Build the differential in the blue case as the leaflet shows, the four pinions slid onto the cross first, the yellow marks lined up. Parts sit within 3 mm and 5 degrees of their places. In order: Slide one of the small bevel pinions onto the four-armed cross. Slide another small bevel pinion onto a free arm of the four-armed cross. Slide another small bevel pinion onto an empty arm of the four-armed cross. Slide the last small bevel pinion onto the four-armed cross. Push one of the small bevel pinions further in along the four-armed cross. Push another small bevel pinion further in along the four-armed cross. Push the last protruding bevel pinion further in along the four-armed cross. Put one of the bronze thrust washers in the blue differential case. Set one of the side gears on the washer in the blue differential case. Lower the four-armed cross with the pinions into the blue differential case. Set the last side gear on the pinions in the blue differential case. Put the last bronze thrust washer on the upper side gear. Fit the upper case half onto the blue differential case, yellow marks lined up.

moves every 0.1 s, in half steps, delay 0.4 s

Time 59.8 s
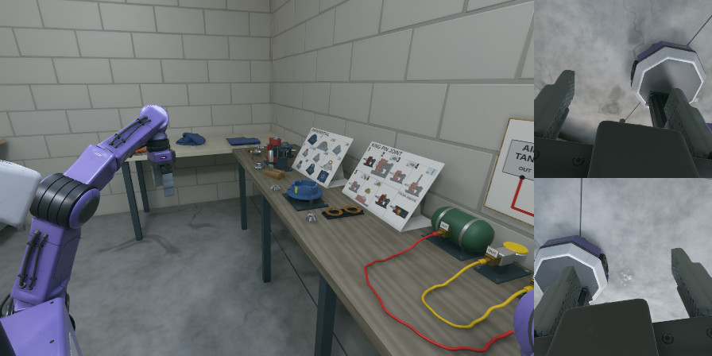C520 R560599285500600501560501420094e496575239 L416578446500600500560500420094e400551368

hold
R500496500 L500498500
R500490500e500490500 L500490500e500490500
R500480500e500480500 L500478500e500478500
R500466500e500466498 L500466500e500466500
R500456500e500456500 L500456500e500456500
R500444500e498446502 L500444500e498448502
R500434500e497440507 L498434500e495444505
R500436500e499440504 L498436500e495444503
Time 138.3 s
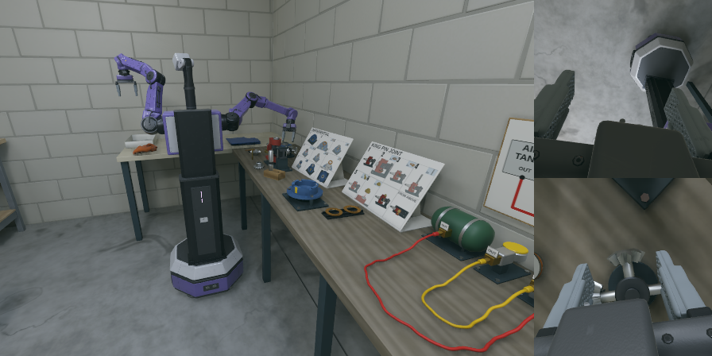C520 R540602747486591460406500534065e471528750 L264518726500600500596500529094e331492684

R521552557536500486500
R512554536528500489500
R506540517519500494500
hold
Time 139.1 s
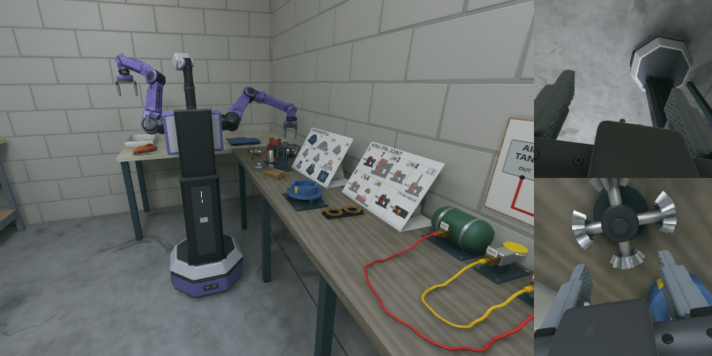C520 R545602763499600499406500534069e468519746 L264518726500600500596500529094e331492684

R438530508500500498460e447498520
R402544510500500498460e419494524
R384552512500500498471e409494523
R392548510e420494516
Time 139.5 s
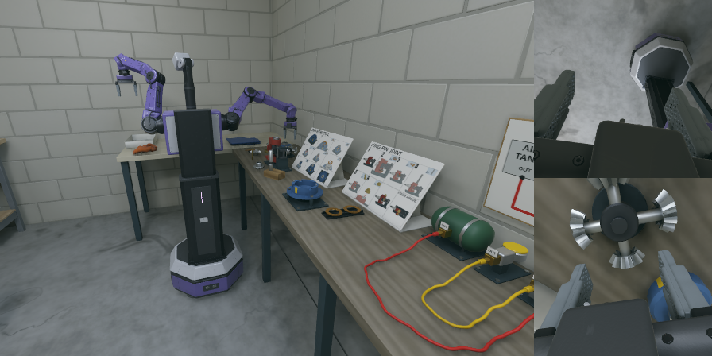C520 R545602763500600500406500534067e469519746 L264518726500600500596500529094e331492684

R413544507e437498512
R448548504e468508511
R476556501e495520513
R496550499
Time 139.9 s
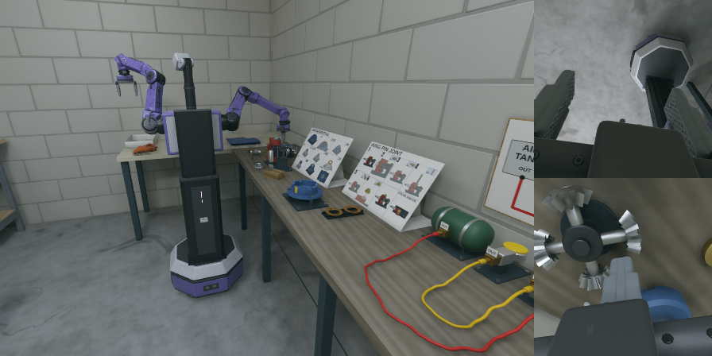C520 R530609765501600500406501534000e458518749 L264518726500600500596500529094e331492684

R507536496
R513518495
R517506492
R521500491
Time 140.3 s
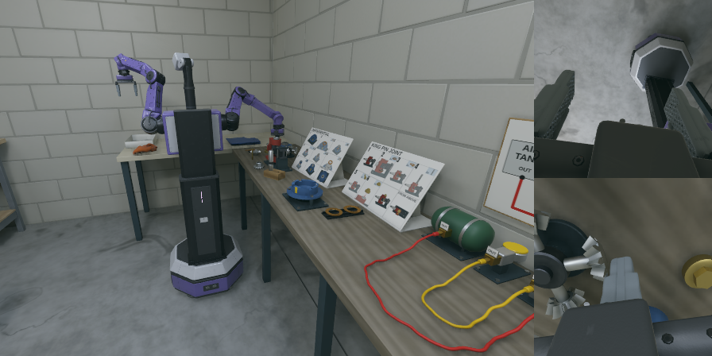C520 R521618766501600500406501534000e450519751 L264518726500600500596500529094e331492684

R523500491
R528500489
R532502489
R530502489
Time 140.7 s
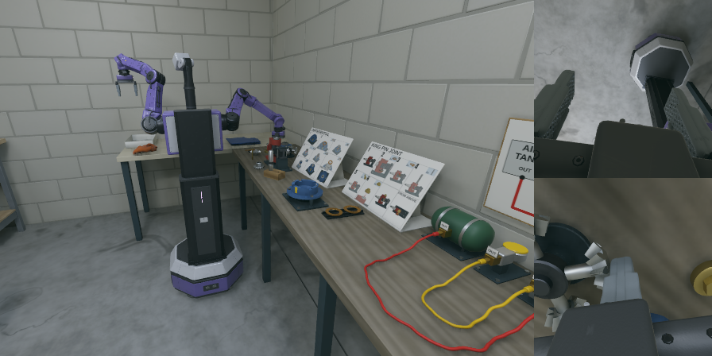C520 R523621765501600500406501534000e453521752 L264518726500600500596500529094e331492684

R523500491
R513500495
R505498503
R498500529
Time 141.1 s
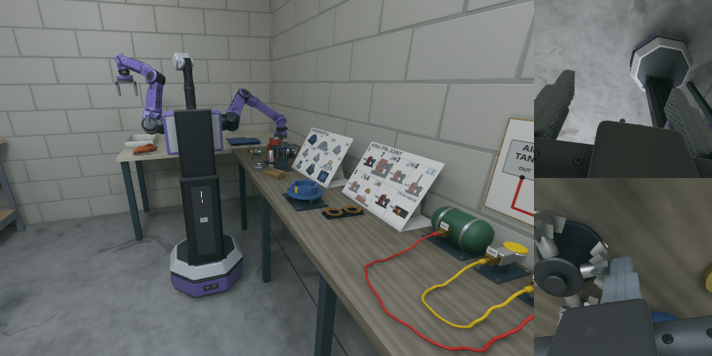C520 R528621763500600500406500534000e457522751 L264518726500600500596500529094e331492684

R498500556
R515500585
R539500598
R568500585e561556507
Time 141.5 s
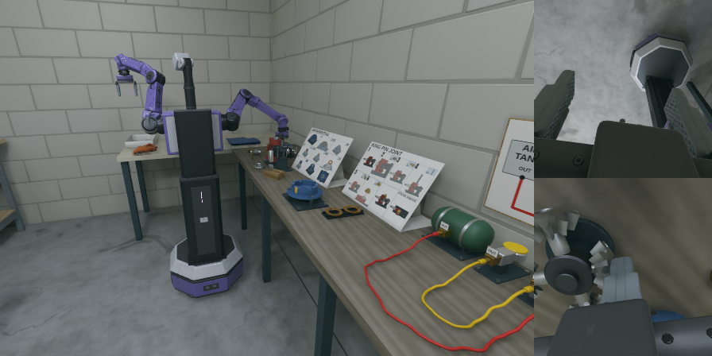C520 R530621763501600500406500534000e459522751 L264518726500600500596500529094e331492684

R589500558e579558496
R597500519e581552488
R588500490
R559500470
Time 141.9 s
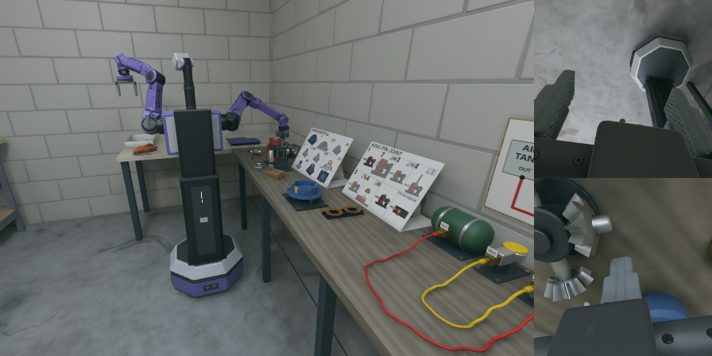C520 R533621776500600500406501534000e461526753 L264518726500600500596500529094e331492684

R527498465
R502498465
R492498467
R491498471
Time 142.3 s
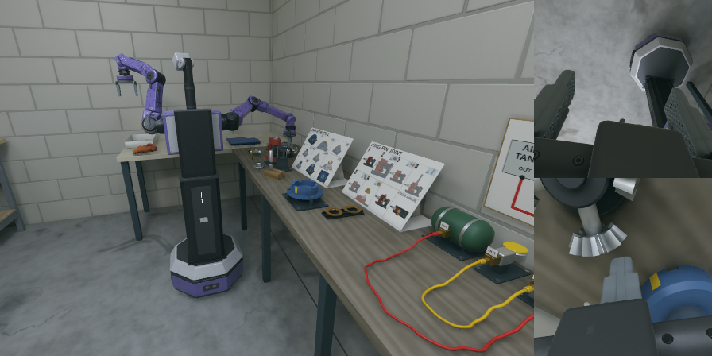C520 R548621780500600500406500534000e474535751 L264518726500600500596500529094e331491684

R493500477
R495500487
R501500494
R520500498
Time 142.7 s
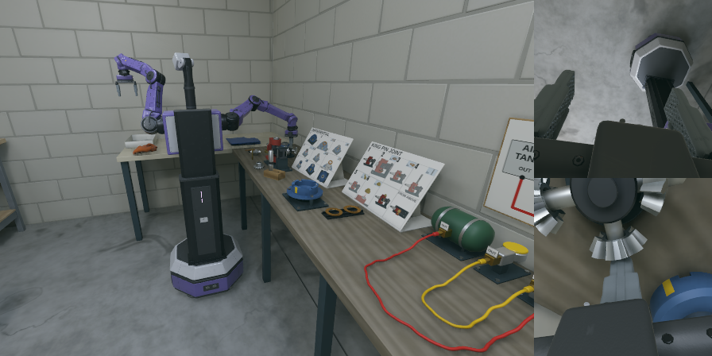C520 R549621774501600500406501534000e475534750 L264518726500600500596500529094e331491684

R546500496
R575500479
R593502456
R583502430
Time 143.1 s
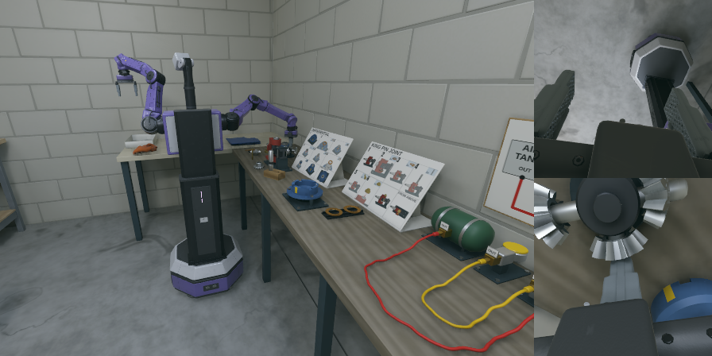C520 R549621772501600500406500534000e474532750 L264518726500600500596500529094e331491684

R558500411
R520498405e511484485
R488498412e486474501
R471498443
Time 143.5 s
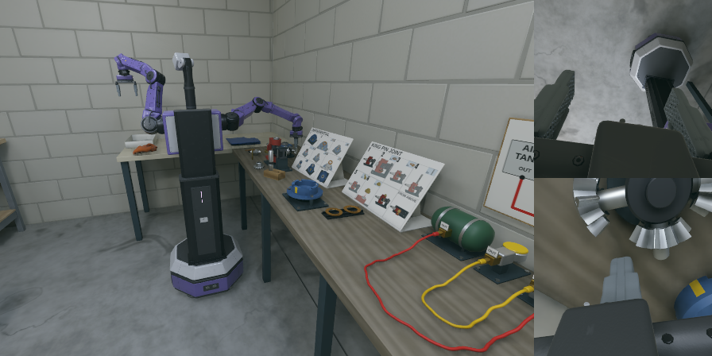C520 R560621768500600500406500534000e483536746 L264518726500600500596500529094e331491684

R465498473
R467500497
R468500505
R471500509
